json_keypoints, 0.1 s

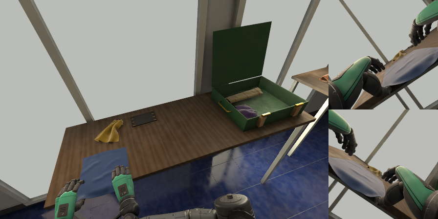R 462 -63 29, 72 10 -68, 68 10 73, 60, tips 15 8 125, 21 83 125, 4 83 126, -12 83 122, -27 79 109. L 460 101 29, 72 -10 -69, -68 9 -72, 55, tips 15 -11 124, 21 -81 125, 4 -83 125, -13 -84 122, -27 -84 109. Base. Camera 60 -213 700, 75 -17 -63, -29 -95 -8
{"right": {"points": [375.0, -74.6, 110.8, 434.8, -66.5, -0.3, 488.7, -58.7, 57.8], "thumb": [15.0, 8.3, 124.6], "index": [20.8, 82.6, 125.4], "middle": [4.2, 83.0, 125.6], "ring": [-12.2, 82.9, 121.7], "little": [-27.4, 78.5, 109.2]}, "left": {"points": [374.1, 113.2, 111.2, 434.5, 104.6, 1.2, 486.0, 97.5, 55.9], "thumb": [15.0, -11.5, 124.1], "index": [21.0, -81.2, 125.2], "middle": [3.9, -82.5, 125.5], "ring": [-12.7, -84.3, 121.9], "little": [-27.5, -83.8, 109.1]}, "base": [0.0, 0.0, 0.000]}

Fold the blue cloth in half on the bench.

{"right": {"points": [372.0, -74.2, 108.5, 434.5, -65.7, 0.4, 482.9, -58.7, 52.5], "thumb": [14.9, 12.3, 124.6], "index": [20.9, 77.6, 125.4], "middle": [4.2, 78.0, 125.6], "ring": [-12.1, 77.9, 121.7], "little": [-27.4, 73.5, 109.2]}, "left": {"points": [372.1, 113.8, 109.9, 435.2, 104.8, 2.8, 481.2, 98.4, 51.7], "thumb": [15.0, -15.5, 124.1], "index": [21.0, -76.2, 125.2], "middle": [3.9, -77.6, 125.5], "ring": [-12.7, -79.4, 121.9], "little": [-27.5, -78.8, 109.1]}, "base": [-0.1, 0.2, 0.000]}
